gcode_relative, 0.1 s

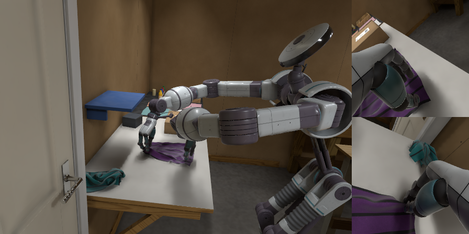R 843 -38 887, 0 1 -100, 47 88 1, 0, tips 21 46 155, 31 63 155, 5 58 153. L 607 -2 886, 0 0 -100, 29 96 0, 42, tips 21 -27 153, 30 -89 154, 6 -89 154. Base. Camera 635 1225 1509, 4 -95 -32, -100 -7 7

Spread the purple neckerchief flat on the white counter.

T2 G91 G1 X0.0 Y-0.5 Z-2.0 A0.0 B0.0 C0.0 S42.5
